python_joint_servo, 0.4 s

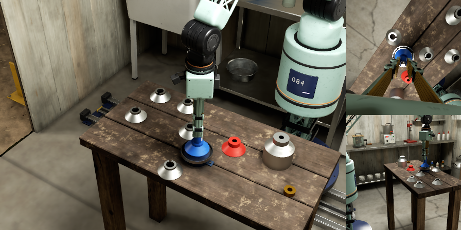R joints 11 38 102 0 40 48, 790 -145 141, 0 0 -100, -86 -52 0, 26. Torso joints 157. Camera 1777 396 1124, -65 -42 -64, -54 84 0
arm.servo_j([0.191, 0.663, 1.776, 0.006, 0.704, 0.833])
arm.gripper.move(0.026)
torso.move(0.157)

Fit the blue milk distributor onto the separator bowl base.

arm.servo_j([0.190, 0.679, 1.783, 0.004, 0.678, 0.834])
arm.gripper.move(0.017)
